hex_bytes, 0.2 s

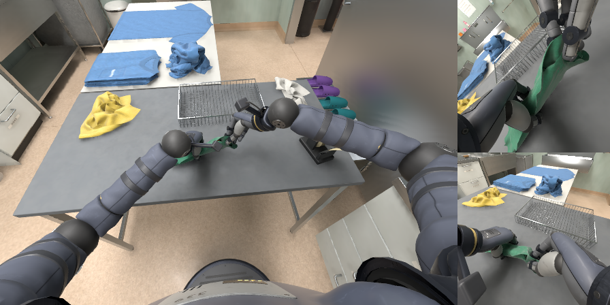R -2 490 404, -49 84 -22, -24 11 96, 0, tips 14 39 125, 20 53 126, 4 50 125, -13 47 122, -27 49 109. L -111 582 413, 1 100 2, -7 2 -100, 18, tips 16 -28 123, 21 -60 124, 4 -62 124, -13 -61 123, -28 -62 110. Base. Head -6 54. Camera 1438, 0 81 58, 100 0 0

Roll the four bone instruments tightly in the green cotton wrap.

800800800800800800FFF800800800800800800800800800800800800800800800800800800800800800FFF800800800800800800800800800800800800800800800800800800800800
